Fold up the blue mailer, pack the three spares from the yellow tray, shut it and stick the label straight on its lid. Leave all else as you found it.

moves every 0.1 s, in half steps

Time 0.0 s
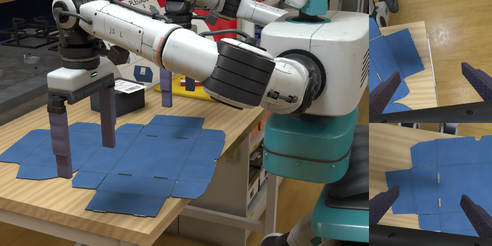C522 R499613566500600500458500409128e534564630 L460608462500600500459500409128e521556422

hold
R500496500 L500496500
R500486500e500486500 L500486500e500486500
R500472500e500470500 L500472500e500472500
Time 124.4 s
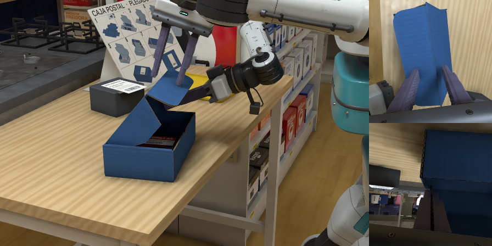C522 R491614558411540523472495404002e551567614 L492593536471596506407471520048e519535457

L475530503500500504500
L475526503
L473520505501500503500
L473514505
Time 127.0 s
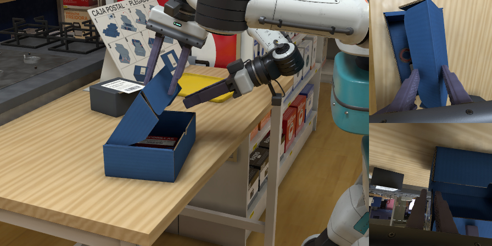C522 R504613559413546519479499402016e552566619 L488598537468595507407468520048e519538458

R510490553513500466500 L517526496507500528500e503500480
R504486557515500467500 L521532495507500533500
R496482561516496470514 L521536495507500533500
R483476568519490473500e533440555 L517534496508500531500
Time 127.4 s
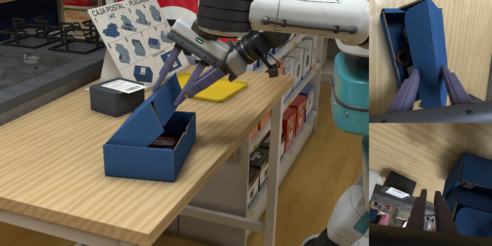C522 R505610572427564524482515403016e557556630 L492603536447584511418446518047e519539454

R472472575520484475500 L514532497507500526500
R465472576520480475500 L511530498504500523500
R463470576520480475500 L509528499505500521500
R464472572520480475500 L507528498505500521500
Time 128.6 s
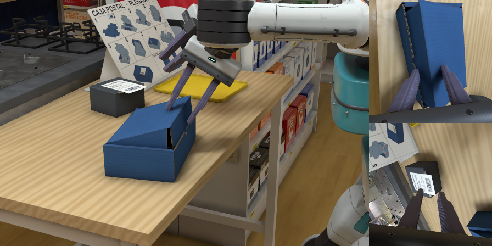C522 R489600599435569532532563429030e567538642 L499613534451587510415450518047e519544454

R489502496529478502500 L509520499495500474500
R489502496530476501500 L507524498495500479500
R491504496528478500500 L507528498497500486500
R491504495523482502500 L504528500498500493500
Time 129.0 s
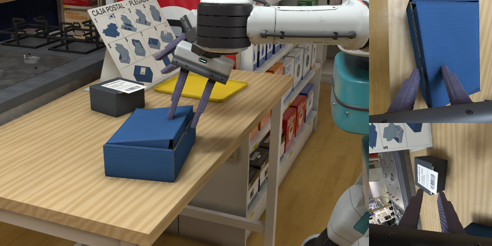C522 R486601598428559535542578454030e565538639 L501618534469595507407468519047e519546455

R493502495516486502500 L502526501e499504502
R496502499509492499500e499492497 L500524500
R500500500 L500520500
L500514500
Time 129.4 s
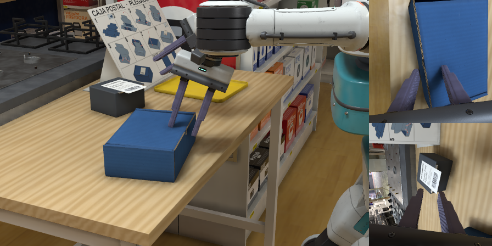C522 R485601597425556535545582464030e565537638 L501622534469595507407469520047e519547455

L500504500
L499480497
L489454494
L464448476500500496500
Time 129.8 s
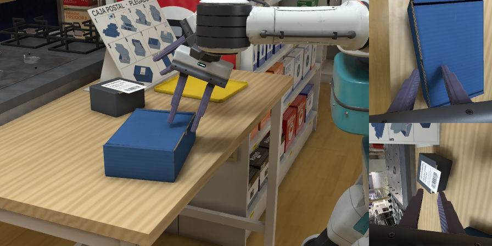C522 R485601597425556535545582464030e565537638 L501619534470595506407469520047e519545454

L439458458498500493500
L423468450498500493500
L419474448498500493460
L420476446498500493460
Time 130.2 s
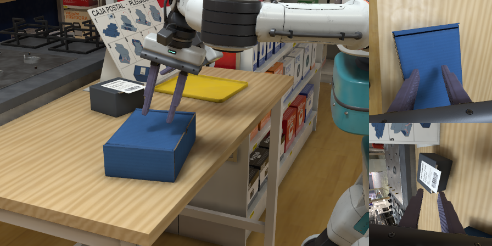C522 R486601597425556535545582464030e565537638 L485610523475597506405475520047e521542446

L424476448498500493460
L435482456498500495468
L452486469499500497500
L476492485
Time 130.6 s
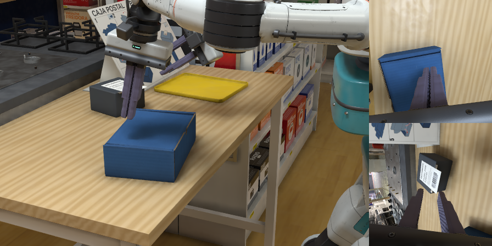C522 R485601597425556535545582464030e565537638 L471606513480598505404480521000e521542444

L492498493
hold
hold
hold
hold
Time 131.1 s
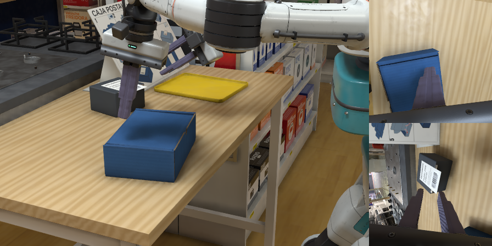C522 R486601597425556535545582464030e565537638 L470605512480598505404479520000e522542444

R496520505510500512500
R495538509521500525500
R495544509525500529500
R493540508525500531500
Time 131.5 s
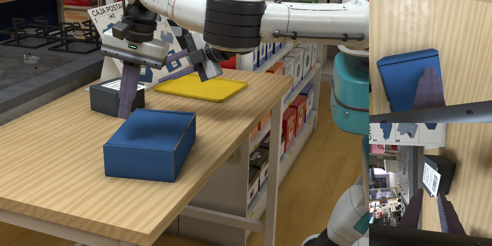C522 R484607599418540541532591474030e560545634 L470605512480598505404479520000e522542444

R493538508523500530500
R488536508522500527500e485574473
R470534517522500526500e501588485
R451534527519500522500e512586492
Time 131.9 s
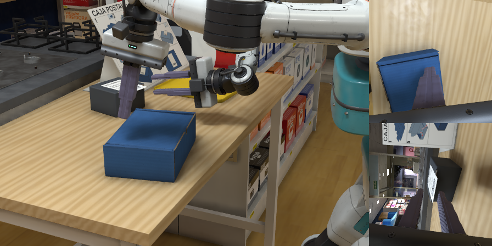C522 R481615601412514546511599491030e557561628 L470605512480598505404479520000e522542444

R449524528510500512500e510552495
R457510524e504516500
R468500518e501496503 L500500500
R478498513e499494502
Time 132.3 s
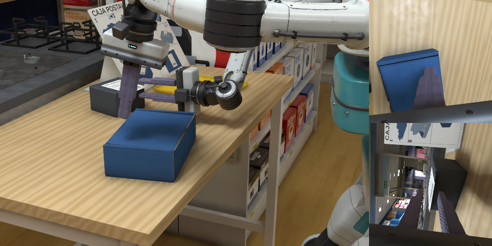C522 R471619607412506546505600496030e558568628 L470605512480598505404479520000e521542444

R489498507e499496502
R497500503e501498503
Re500498500
R500500500500500500470
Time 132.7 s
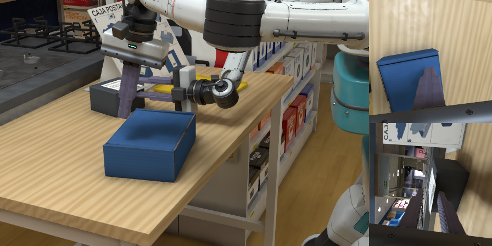C522 R470618608412507546505600495030e558567628 L470605512480598505404479520000e521542444

hold
hold
hold
hold
